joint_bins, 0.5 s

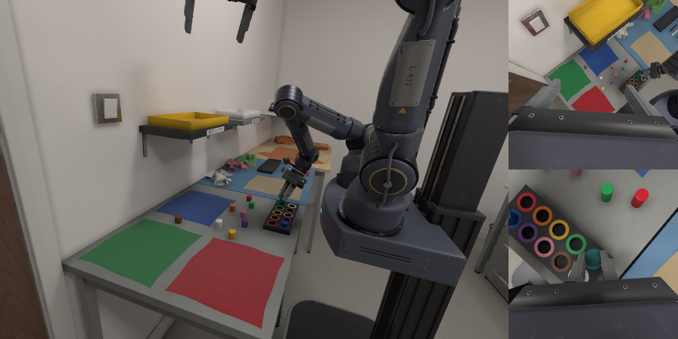R joints -31 80 -63 137 -56 -74 17, 344 -190 51, 36 35 -87, 70 -71 0, 24. L joints -5 6 0 60 4 89 -44, 476 245 606, 40 -40 -82, -70 -71 0, 110. Torso joints 539. Base. Camera 201 780 480, 27 -91 -31, -95 -31 8

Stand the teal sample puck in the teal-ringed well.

133 132 133 125 132 126 125 43 128 128 128 128 128 128 128 255 128 128 128 128
